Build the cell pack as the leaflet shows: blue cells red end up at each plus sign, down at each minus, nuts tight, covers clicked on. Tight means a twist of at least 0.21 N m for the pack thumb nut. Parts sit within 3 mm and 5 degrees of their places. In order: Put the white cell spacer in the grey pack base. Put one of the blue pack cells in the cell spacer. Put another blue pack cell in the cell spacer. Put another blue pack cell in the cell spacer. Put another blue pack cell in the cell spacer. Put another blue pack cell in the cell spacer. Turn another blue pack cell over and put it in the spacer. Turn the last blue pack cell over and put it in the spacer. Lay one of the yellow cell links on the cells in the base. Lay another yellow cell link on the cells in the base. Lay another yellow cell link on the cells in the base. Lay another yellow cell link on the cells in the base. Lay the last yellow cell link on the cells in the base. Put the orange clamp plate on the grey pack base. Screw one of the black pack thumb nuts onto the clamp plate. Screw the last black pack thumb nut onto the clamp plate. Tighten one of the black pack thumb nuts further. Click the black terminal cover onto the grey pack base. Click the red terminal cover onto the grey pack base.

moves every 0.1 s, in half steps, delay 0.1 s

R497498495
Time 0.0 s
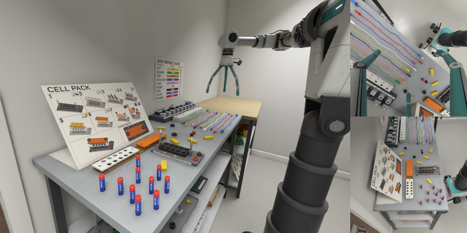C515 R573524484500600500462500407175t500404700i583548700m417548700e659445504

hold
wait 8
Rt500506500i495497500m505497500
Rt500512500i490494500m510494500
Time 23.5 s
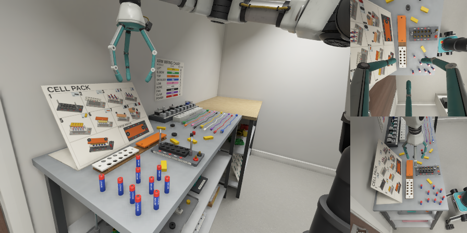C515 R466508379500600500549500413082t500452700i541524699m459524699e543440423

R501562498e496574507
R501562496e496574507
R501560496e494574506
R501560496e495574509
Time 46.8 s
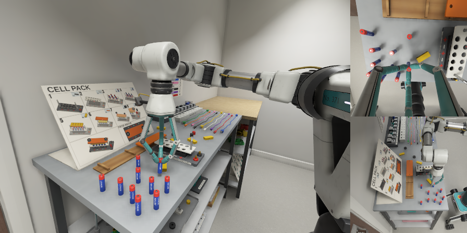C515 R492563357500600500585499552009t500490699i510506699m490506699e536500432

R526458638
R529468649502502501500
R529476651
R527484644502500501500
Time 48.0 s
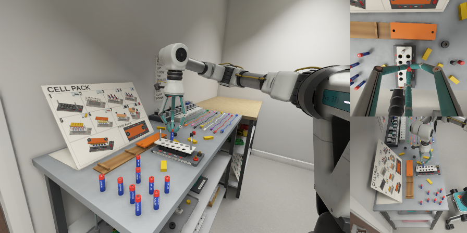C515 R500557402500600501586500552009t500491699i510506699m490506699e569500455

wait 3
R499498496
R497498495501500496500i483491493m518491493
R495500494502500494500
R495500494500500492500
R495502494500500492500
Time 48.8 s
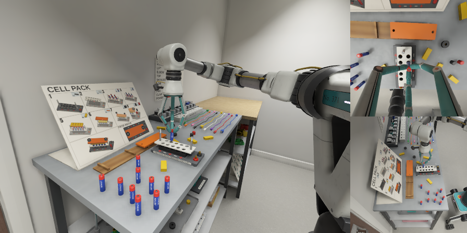C515 R500557402502600501586498552009t500491699i510506699m490506699e568500454

R497506495
R499510497
R501512498
R503510499
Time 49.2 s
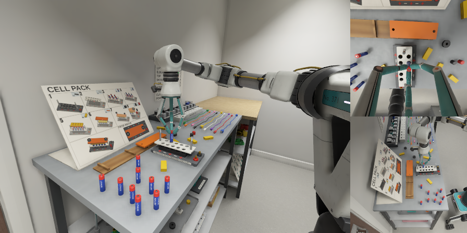C515 R499559402505600501585495552009t500491699i510506699m490506699e566500453

R501510498
R501510498
R501512496
R501512496
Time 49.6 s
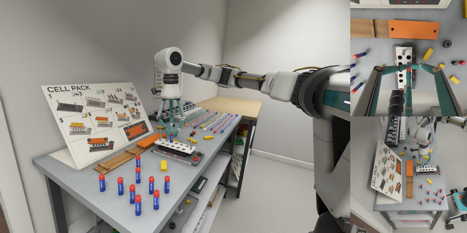C515 R499561402505600501585495552009t500491699i510506699m490506699e566501453

R501512496
R501512498
R503512499
R503512499
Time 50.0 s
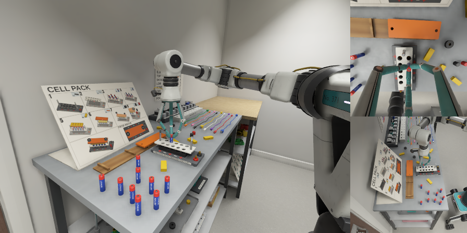C515 R499563402505600501585495552009t500491699i510506699m490506699e566502453

R501512498
R501508498
hold
R501500496
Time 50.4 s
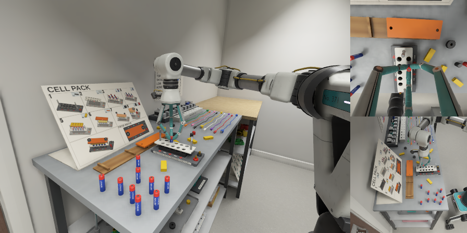C515 R499565402505600501585495552009t500491699i510506699m490506699e566503453

hold
hold
Rt500505498i491495496m509495496
Rt500499500i500500501m500500501
Ri501500500m499500500
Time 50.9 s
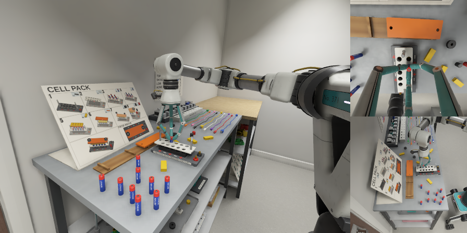C515 R499566402505600501585495552010t500490699i510506699m490506699e566503453

Rt500499500i501501500m499501500
Rt500498500i501501499m499501499
Rt500498500i502501500m498501500
Rt500498500i502501500m498501500
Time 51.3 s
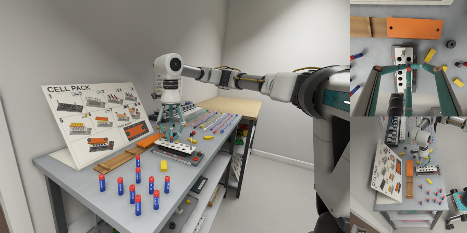C515 R499566402505600501585495552014t500487699i512507699m488507699e566503453

Rt500498500
Rt500498500
Rt500498500i501500500
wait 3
R498484493t500497500i502502500m498501500
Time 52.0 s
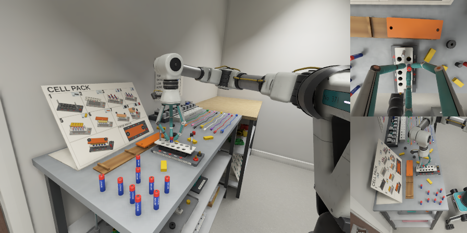C515 R499566402505600501585495552020t500484699i514508699m486508700e566503453

R490472484e491482495
R473462460501500503500i502501500
R453464435501500504500
R432470408
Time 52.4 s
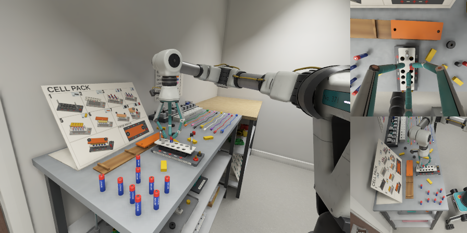C515 R496561397504600501585496552025t500481699i516509699m484509700e561500451

R418476391499500504500
R413484383499500504500
R413492381498500506500
R420502392500500506500
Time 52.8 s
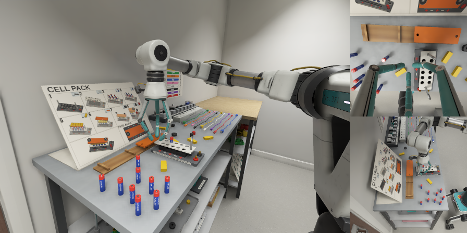C515 R482558380503600501586497552025t500481699i516509699m484509700e545498439

R433510406500500506500
R453520435
R474526463
R488522484
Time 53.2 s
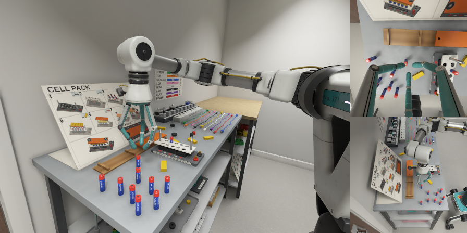C515 R473560369501600501586499552025t500481699i516509699m484509700e536499431

hold
hold
hold
hold
hold
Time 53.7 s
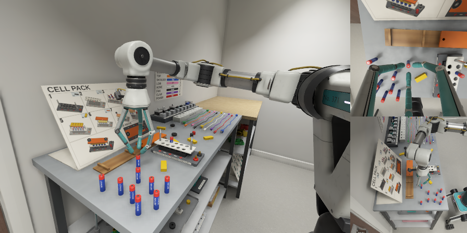C515 R472563368500600501586500552025t500481699i516509699m484509700e534500429

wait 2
R503512497
R504524495498500499500
R504534495
R501534496
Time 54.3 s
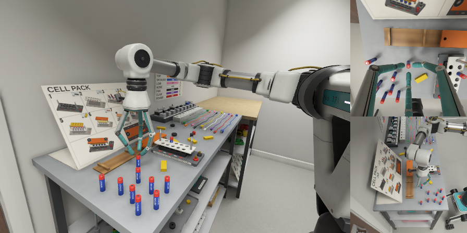C515 R472566367500600500586500552025t500481699i516509699m484509700e535502430

R501522496
hold
hold
hold
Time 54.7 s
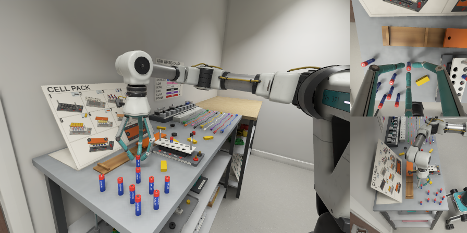C515 R472569367500600500586500552025t500481699i516509699m484509700e535503430

hold
Rt500504500i496498500m505497500
hold
Rt500504500i496498500m505497500
Rt500504500i496498500m505497500
Rt500504500i496498500m505497500
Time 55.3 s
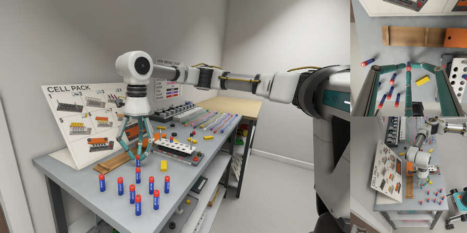C515 R472569367500600500586500552015t500485699i513507699m489506700e535503430

Rt500504501i496497500m505497500
Rt500503499i495497498m505497498
R501500498t500508496i489493495m512493494
Rt500513494i483490492m518490491
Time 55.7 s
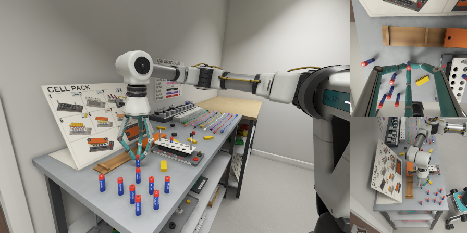C515 R472569367500600500586500552011t500487700i511506700m491505701e535503430

Ri483491492
hold
hold
R504478499m516490492
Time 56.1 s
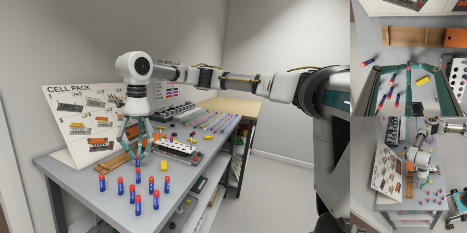C515 R472569367500600500586500552008t500488698i510506699m493505699e535504430

R513456506
R539440524
R567440548
R594448569e583478576
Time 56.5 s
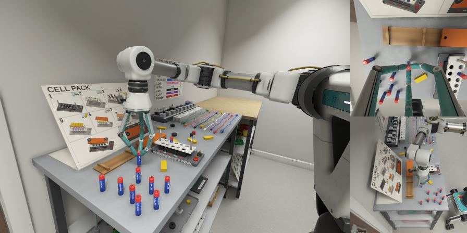C515 R475563369500600500586500552008t500488698i510506699m493505699e539500434

R612458585e605484587
R621468590
R625476591
R616486586
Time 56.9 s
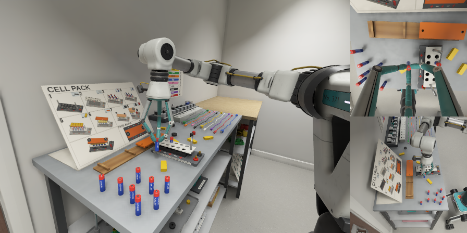C515 R490557381499600500586501552008t500488698i510506699m493505699e551498444

R604492576
R577502555
R551508532
R527508515
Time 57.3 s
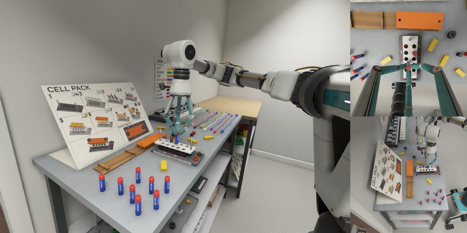C515 R507556394499600499586501552008t500488698i510506699m493505699e570499455

hold
R504500499
hold
R501498498502500501500
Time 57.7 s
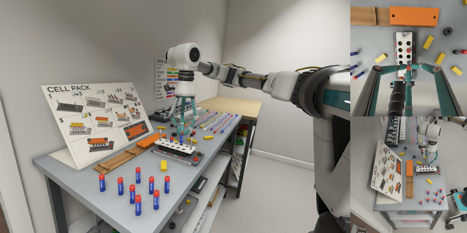C515 R510557396500600500586500552008t500488698i510506699m493505699e573500456

hold
hold
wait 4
R501500496
R504502495502498501500
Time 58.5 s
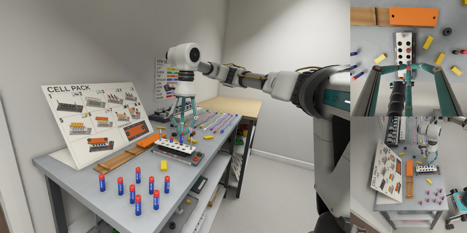C515 R510557396500600500586500552008t500488698i510506699m493505699e573500456

R504504493
R504506493
R502510494
R501512496
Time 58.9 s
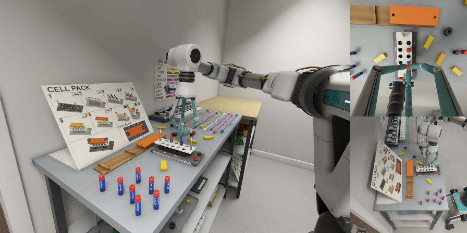C515 R511558396500600501585500553008t500488698i510506699m493505699e573501456

R501512498
R501512498
R501512498
R501512496
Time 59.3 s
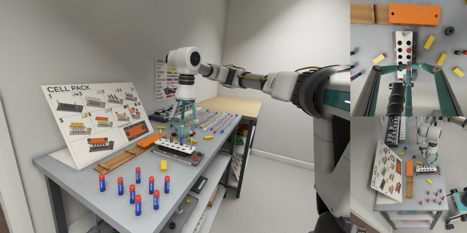C515 R511561396499600501585500552008t500488698i510506699m493505699e573502456

R501512496
R503512497
R503512499
R501510498
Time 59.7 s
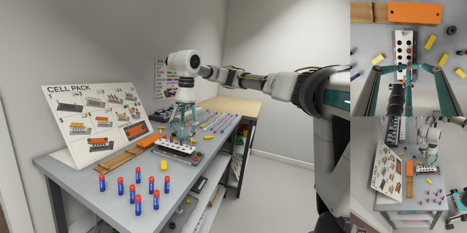C515 R511563396500600501585500553008t500488698i510506699m493505699e574503456

R501510498
R501510496
R501510496
hold
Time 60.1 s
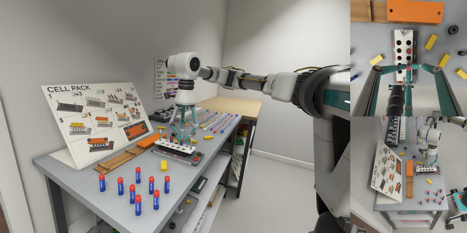C515 R511565396500600501585500553008t500488698i510506699m493505699e574504456

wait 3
Rt500506498i491495497m508495497
Rt500499500i500500501m500500501
Ri501500500m499500500
Rt500499500i501501500m499501500
Rt500498500i501501499m499501499
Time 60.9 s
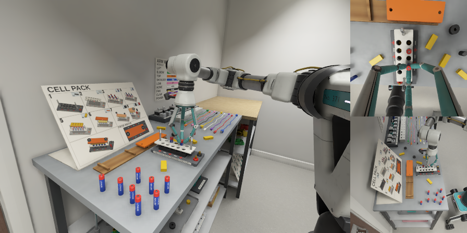C515 R511566396500600501585500553013t500486699i512507700m491506700e574504456

hold
Ri501500500m499500500
Rm496502500
Ri501501500m496502500
Rt500499501i501501500
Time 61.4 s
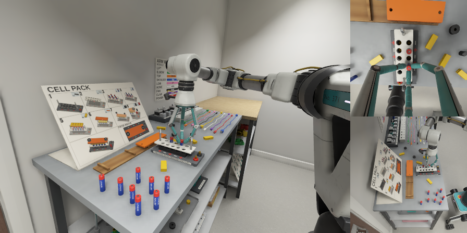C515 R511566396500600501585500553016t500485699i513507699m489507699e574504456

hold
hold
R501476496t500497500i503501500m497501500
R498454493e497476497
R482438471500504500500i502501500
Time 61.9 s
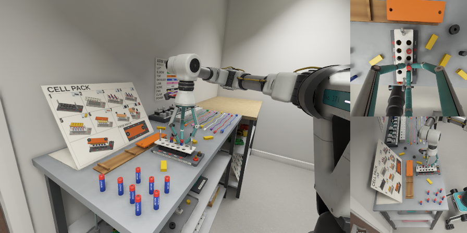C515 R511564396500600501585500553023t500482700i515509699m485509699e573503456

R462440446501506498500
R439456414501510498500
R422472392500512500500
R412490377500514500500
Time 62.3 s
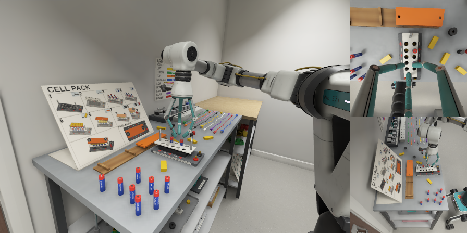C515 R504556388500600501587499549025t500481700i516509699m484509699e560498450

R410502372500514500500
R408514371500514500500e385492406
R409520374499514502500e394498402
R415524382499512502500e408502405
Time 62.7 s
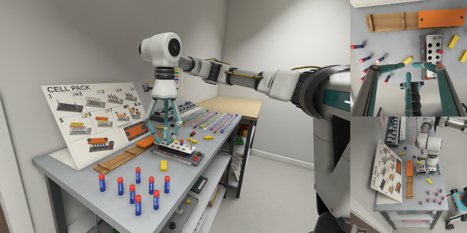C515 R490557368501600501591498542025t500481700i516509699m484509699e540496434

R424526393499512502500
R443528420
R464526447499506504500
R484518472
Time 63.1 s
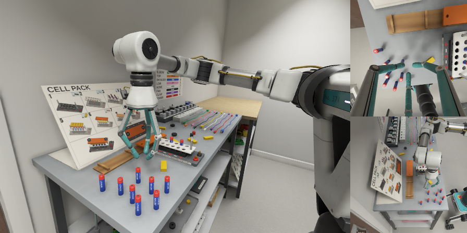C515 R477561352501600501593498537025t500481700i516509699m484509699e529498421

hold
hold
R501500498500500500500
R503498499
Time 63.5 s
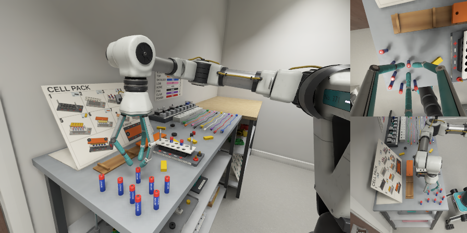C515 R476563350500600500593500536025t500481700i516509699m484509699e528498421

hold
hold
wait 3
R501512496
R501524496499500502500
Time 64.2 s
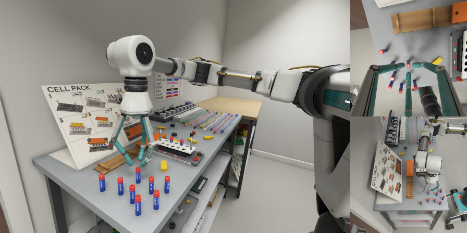C515 R476563350500600500593499536025t500481700i516509699m484509699e528498421

R501534496
R501534498
R501524496
R501512496
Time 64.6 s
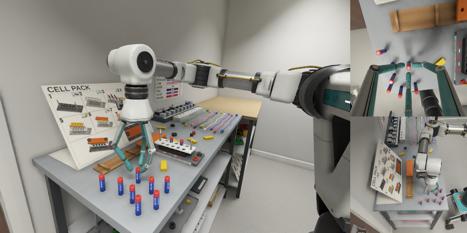C515 R476568350500600500593500536025t500481700i516509699m484509699e528501421

hold
hold
Rt500503500i498499500m502499500
Rt500505500i496498500m504498500
Rt500505500m504498500
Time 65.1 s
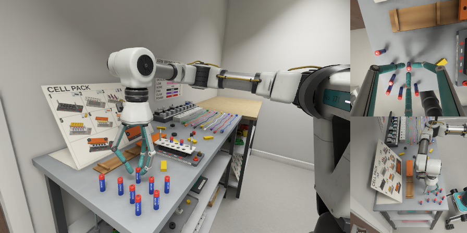C515 R476569349500600500593500536020t500484700i515508699m485508699e528502421

Rt500505500i496498500m504498500
Rt500505500i496498500m504498500
Rt500505500i496498500m504498500
Rt500501500i499499500m501499500
